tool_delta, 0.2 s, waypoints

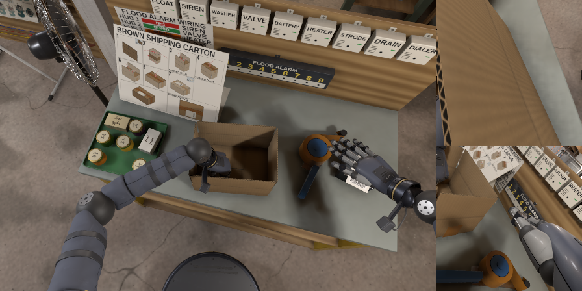R 363 761 213, -12 97 19, -52 -23 83, 27, tips 55 104 74, 26 141 100, 4 151 106, -17 144 98, -40 123 85. L -27 943 265, -34 94 -3, -94 -34 -9, 48, tips 16 -13 125, 24 -77 125, 6 -75 125, -10 -43 56, -22 -42 51. Base. Camera 992, -1 93 37, 100 1 0

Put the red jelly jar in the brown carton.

R500500500500500500501t500499500i500503496m500503496r500500500l500500500 L501496510500500500485t501483498i499509499m500508498r500500500l500500500 B500500500
